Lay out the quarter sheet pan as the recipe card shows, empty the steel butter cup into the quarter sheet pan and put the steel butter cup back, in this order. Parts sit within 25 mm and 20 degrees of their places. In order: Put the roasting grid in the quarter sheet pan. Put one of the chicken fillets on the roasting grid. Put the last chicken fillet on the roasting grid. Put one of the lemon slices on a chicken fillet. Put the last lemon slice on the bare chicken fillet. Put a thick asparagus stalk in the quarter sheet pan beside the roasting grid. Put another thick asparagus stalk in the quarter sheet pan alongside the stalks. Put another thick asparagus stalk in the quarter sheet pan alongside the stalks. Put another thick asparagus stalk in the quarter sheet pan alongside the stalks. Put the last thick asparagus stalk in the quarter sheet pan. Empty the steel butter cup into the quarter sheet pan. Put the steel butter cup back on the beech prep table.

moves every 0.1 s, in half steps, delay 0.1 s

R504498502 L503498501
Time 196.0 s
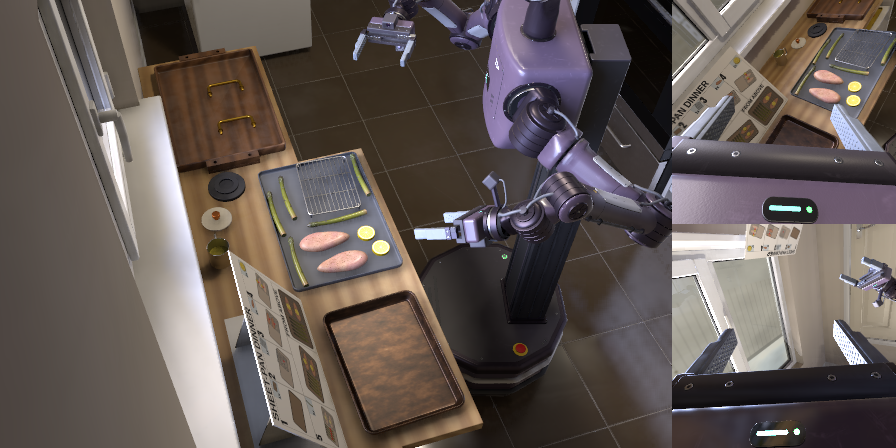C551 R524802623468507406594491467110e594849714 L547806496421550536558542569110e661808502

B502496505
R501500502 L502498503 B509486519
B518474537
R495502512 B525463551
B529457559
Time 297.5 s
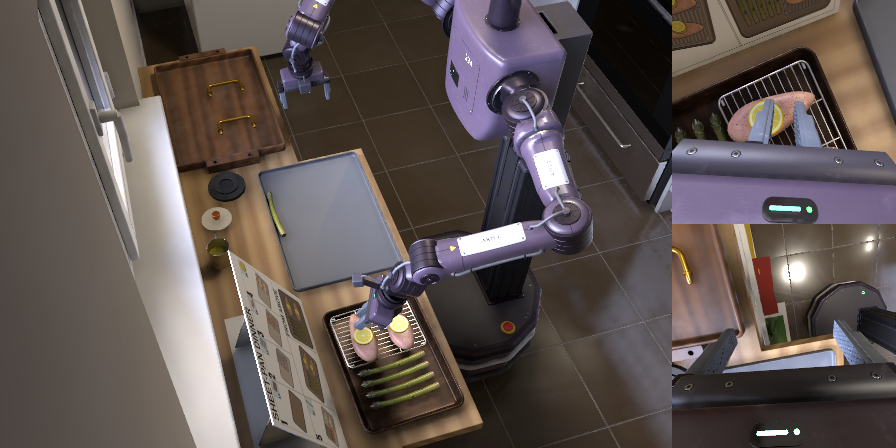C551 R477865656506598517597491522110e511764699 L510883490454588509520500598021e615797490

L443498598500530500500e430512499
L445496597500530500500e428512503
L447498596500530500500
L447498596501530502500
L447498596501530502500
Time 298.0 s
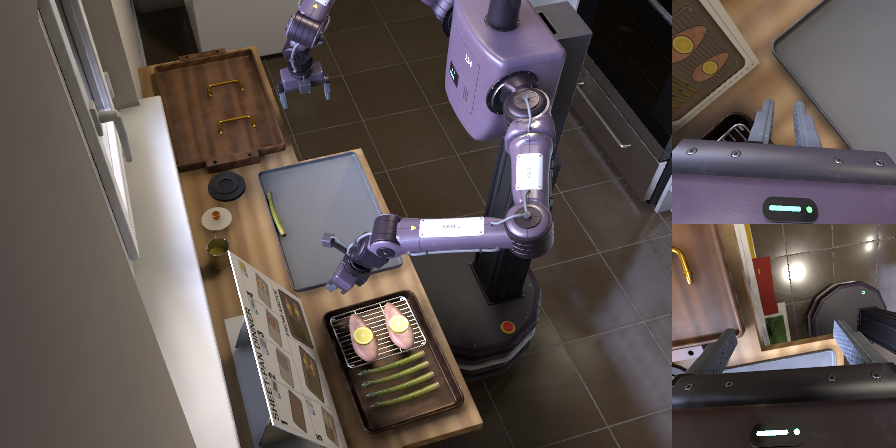C551 R477865656506598517597491522110e511764699 L494883516459588522548500588021e597801490

L445496597500532500500
L445496597500532500500
L447498596500530500500
L449498595500530500500
L448498593500530500500
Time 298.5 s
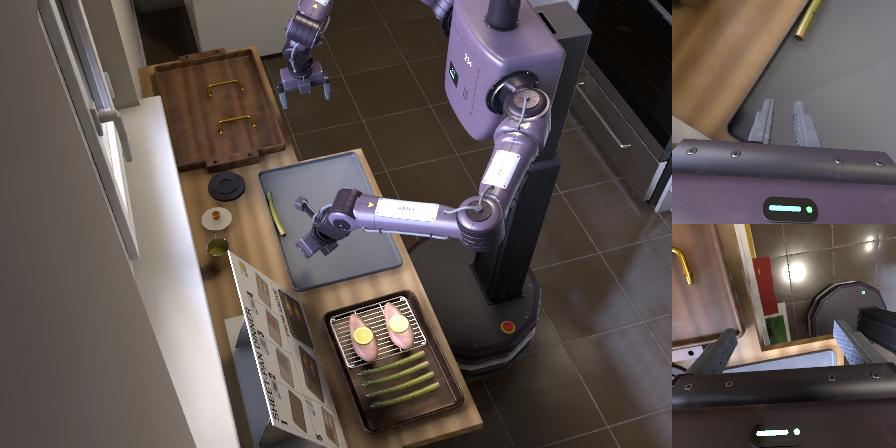C551 R477865656506598517597491522110e511764699 L480883540466588533570500571021e574805497

L448498593500530500500
L449498595500530500500
L448498593501530502500
L451504591501530502500
L455514582498528501500
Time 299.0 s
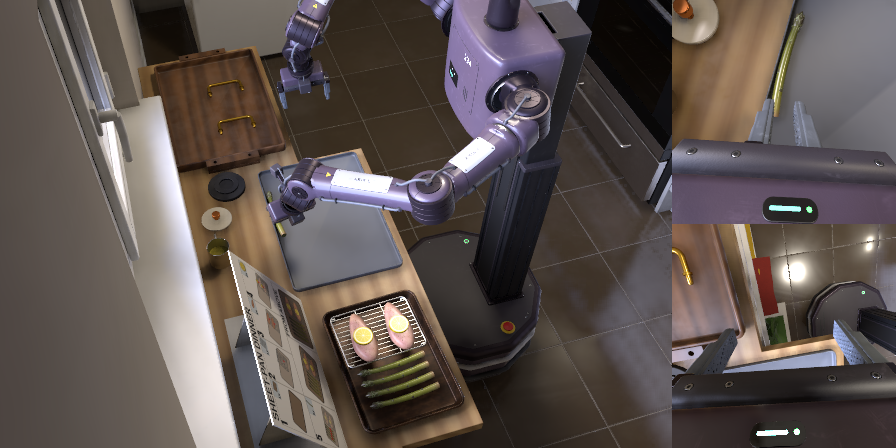C551 R477865656506598517597491522110e511764699 L463883569479588543589499545021e550805515

L466524564498522501500
L480528542501516502500
L492518518501508502500
hold
hold
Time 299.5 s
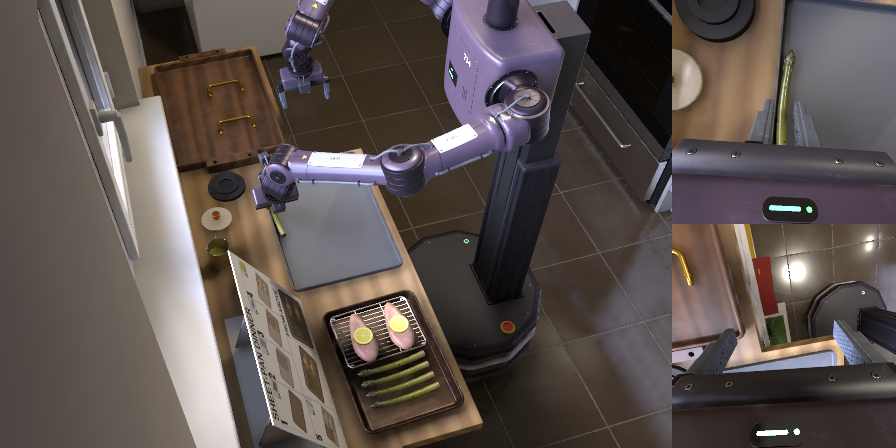C551 R477865656506598517597491522110e511764699 L456889582486588545595500530021e538806535

hold
L504498500500500500500
hold
L504506502
L505518504
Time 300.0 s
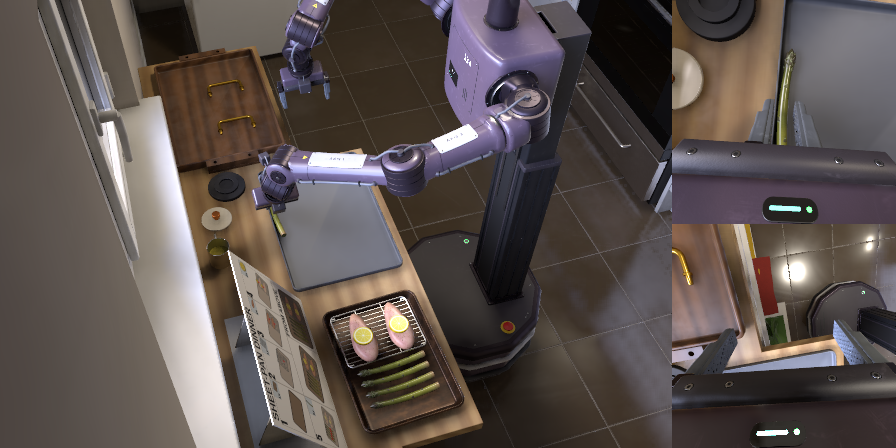C551 R477865656506598517597491522110e511764699 L456889581486588545595500531021e538806535

L506526503500498500500
L504524500
L509516499
L516506504
L522498506
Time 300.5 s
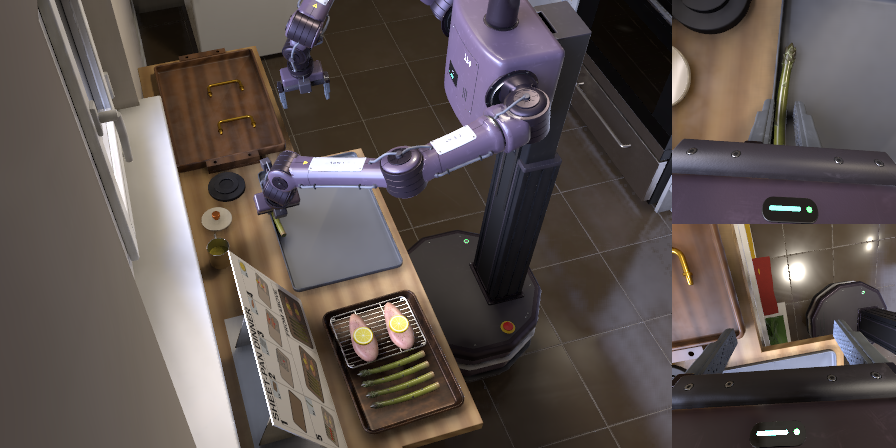C551 R477865656506598517597491522110e511764699 L457895582485588545595500531022e537809536

L525498507
L517500502
L506502499
L502508499
L500512500
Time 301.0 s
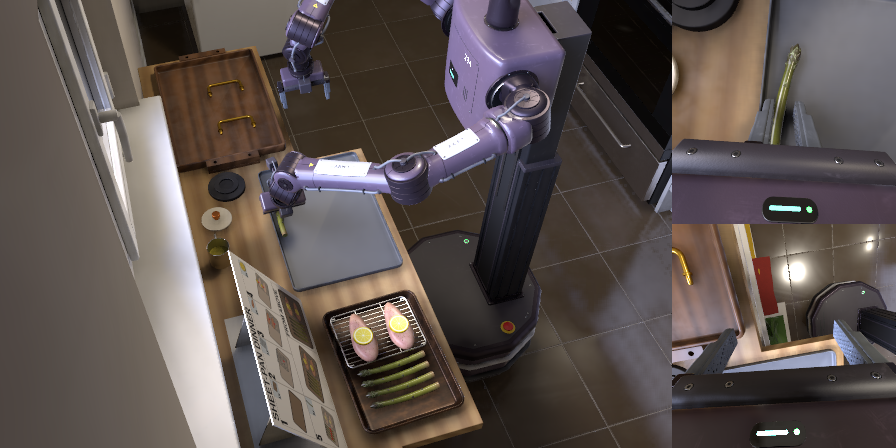C551 R477865656506598517597491522110e511764699 L460895583485588545595500531022e540809532

L502512499
hold
hold
L504496500500500500487
hold
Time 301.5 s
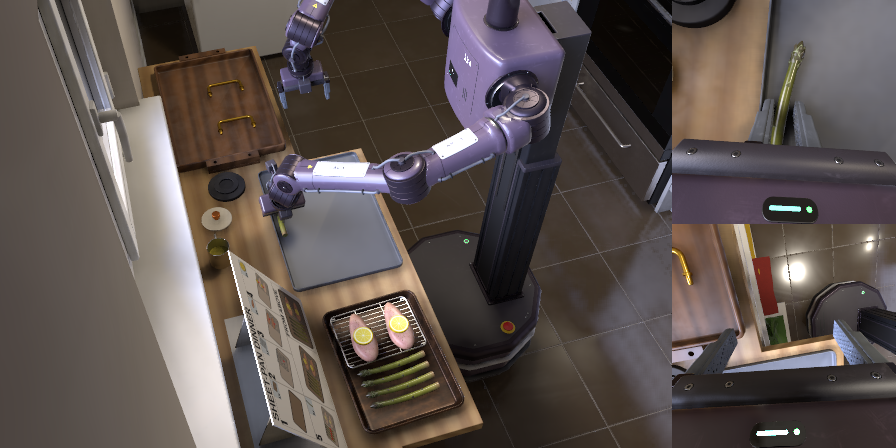C551 R477865656506598517597491522110e511764699 L460898583485588545595500531021e539810533

hold
hold
hold
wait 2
L503498498500500500496
hold
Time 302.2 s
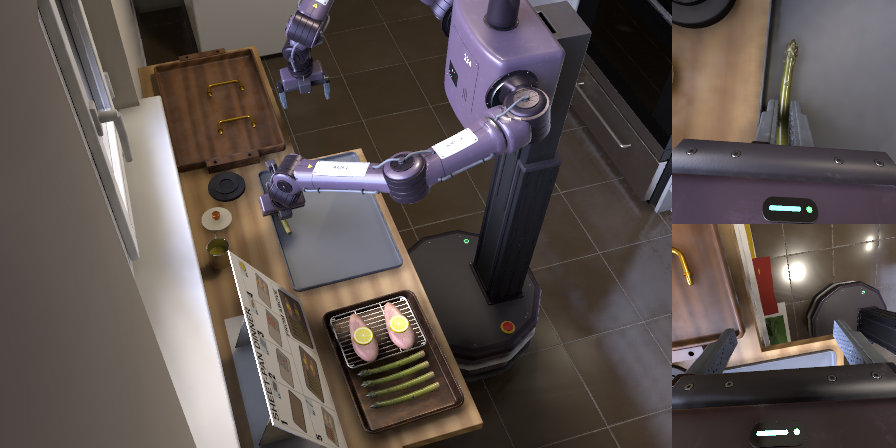C551 R477865656506598517597491522110e511764699 L459898583486588545595500531012e539810534

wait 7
L508500498
hold
hold
hold
L506478499
